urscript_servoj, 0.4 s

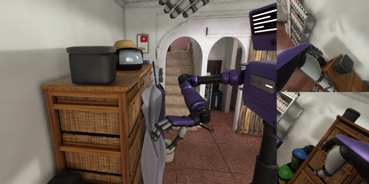R joints 84 18 -113 121 -7 -81 106, 694 89 210, 57 24 -78, 72 30 62, 110, tips 26 14 218, 42 149 220, 11 151 219, -17 71 116, -37 68 104. L joints 123 47 -49 98 -98 115 -47, 639 370 993, 59 -65 -48, -52 -76 39, 168, tips 26 19 216, 37 -182 218, 7 -183 219, -22 -184 213, -49 -181 180. Torso joints 749. Camera 678 1065 802, 17 -95 -25, -98 -18 -1
servoj([1.4589, 0.3211, -1.9728, 2.1167, -0.1289, -1.4065, 1.8466]) # right
rq_move(88) # right
set_thumb([0.026, 0.014, 0.218]) # right
set_index([0.042, 0.149, 0.220]) # right
set_middle([0.011, 0.151, 0.219]) # right
set_ring([-0.017, 0.071, 0.116]) # right
set_little([-0.037, 0.068, 0.104]) # right
servoj([2.1535, 0.8265, -0.8492, 1.7018, -1.7028, 2.0150, -0.8182]) # left
rq_move(0) # left
set_thumb([0.026, 0.019, 0.216]) # left
set_index([0.037, -0.182, 0.218]) # left
set_middle([0.007, -0.183, 0.219]) # left
set_ring([-0.022, -0.184, 0.213]) # left
set_little([-0.049, -0.181, 0.180]) # left
set_torso([0.749])

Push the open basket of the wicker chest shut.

halt
